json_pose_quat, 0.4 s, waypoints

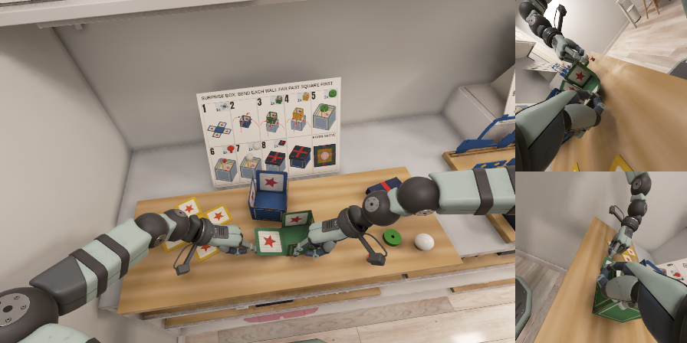R 377 -9 81, -22 8 -97, 34 94 0, 0, tips 28 65 80, 24 92 102, 5 34 54, -8 32 49. L 436 191 30, 0 -14 -99, 0 99 -14, 0, tips 28 -66 79, 24 -92 102, 5 -34 54, -9 -31 49. Base. Camera 165 133 715, 61 -4 -79, -12 -99 -5
{"right": {"position": [0.377, -0.009, 0.081], "rotation": [0.114, -0.169, -0.979, -0.019], "gripper": 0.000, "thumb": [0.028, 0.065, 0.080], "index": [0.024, 0.092, 0.102], "middle": [0.005, 0.034, 0.054], "ring": [-0.008, 0.032, 0.049]}, "left": {"position": [0.436, 0.191, 0.030], "rotation": [0.001, 0.002, -0.998, 0.068], "gripper": 0.000, "thumb": [0.028, -0.066, 0.079], "index": [0.024, -0.092, 0.102], "middle": [0.005, -0.034, 0.054], "ring": [-0.009, -0.031, 0.049]}, "base": [0.000, 0.000, 0.000]}

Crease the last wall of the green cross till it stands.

{"right": {"position": [0.376, -0.011, 0.077], "rotation": [0.118, -0.170, -0.978, -0.015], "middle": [0.005, 0.034, 0.055]}, "left": {"position": [0.437, 0.165, 0.068], "rotation": [0.001, 0.003, -0.994, 0.105], "index": [0.024, -0.093, 0.102], "middle": [0.005, -0.033, 0.055], "ring": [-0.009, -0.032, 0.050]}}
